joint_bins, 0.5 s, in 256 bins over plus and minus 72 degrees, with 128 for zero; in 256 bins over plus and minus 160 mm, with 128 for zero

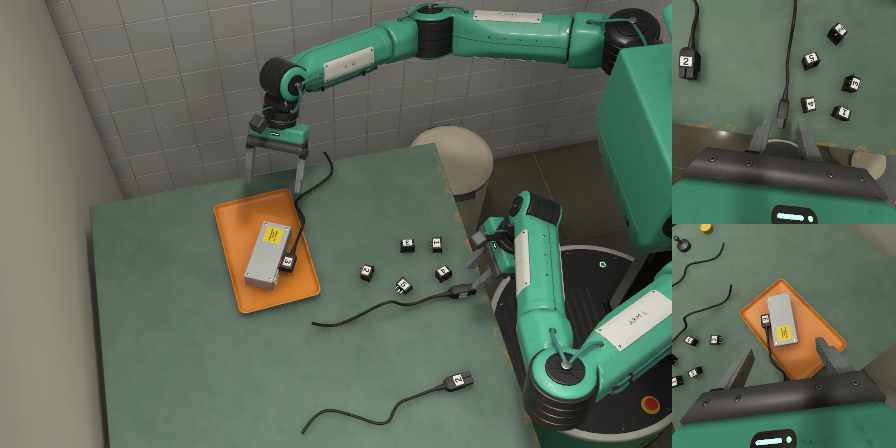R joints 80 24 -62 59 -90 78 -36, 805 -120 158, 20 52 -83, 92 -39 -3, 91. L joints 100 32 -106 137 -115 86 113, 434 99 73, 41 3 -91, 8 -100 0, 36. Torso joints 585. Camera 800 859 1577, -6 -52 -85, -99 14 -1

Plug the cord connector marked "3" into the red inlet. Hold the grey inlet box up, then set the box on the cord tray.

128 128 128 128 128 128 128 210 121 131 127 116 136 119 113 73 128
